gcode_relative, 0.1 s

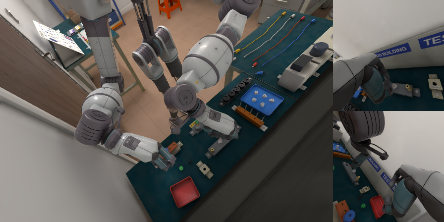R 439 -529 965, 40 -4 -92, 90 23 38, 14, tips 24 34 133, 26 82 135, 8 54 93. L 544 -316 876, 11 4 -99, -94 -33 -12, 0, tips 24 -48 133, 28 -68 135, 9 -54 84. Camera 612 -537 1470, -47 29 -83, 78 58 -24

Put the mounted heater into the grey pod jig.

T1 G91 G1 X0.0 Y0.0 Z0.0 A0.0 B0.0 C0.0 S14.6
T2 G91 G1 X-6.5 Y5.2 Z2.9 A-0.1 B0.5 C-6.2 S0.0
